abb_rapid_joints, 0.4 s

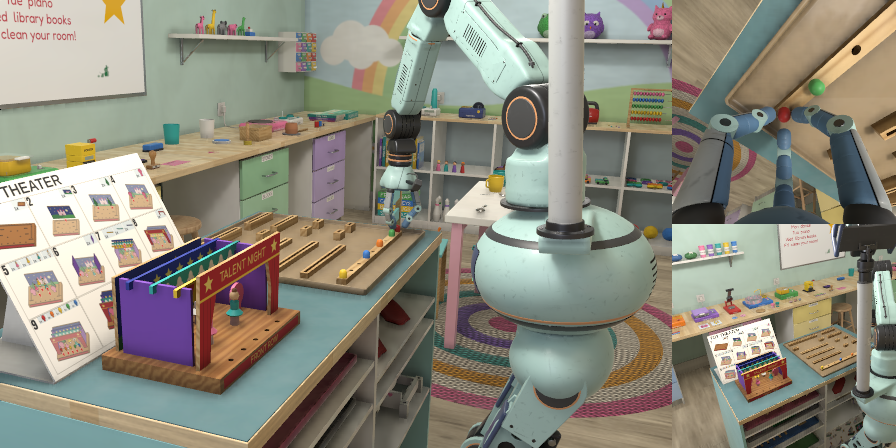R joints 40 42 110 9 24 -63, 350 -304 40, 0 0 -100, 96 26 0, 22, tips 0 -20 147, 16 9 147, -17 10 146. Torso joints 309. Base. Camera -120 1361 476, 35 -90 -25, -93 -36 2
MoveAbsJ [39.7,41.8,109.8,8.6,24.4,-62.7], vmax, fine, tool0;
g_MoveTo 22.5;
Set_thumb [0.0,-19.6,146.5];
Set_index [16.3,9.4,146.5];
Set_middle [-16.7,9.7,146.3];
Set_torso [308.9];
Set_base [0.0,0.0,0.0];

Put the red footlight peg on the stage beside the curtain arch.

MoveAbsJ [39.7,42.7,109.6,8.9,23.5,-63.0], vmax, fine, tool0;
g_MoveTo 16.4;
Set_thumb [0.0,-14.6,146.5];
Set_index [12.2,7.4,146.5];
Set_middle [-12.7,7.7,146.3];
Set_base [-0.1,0.0,0.0];
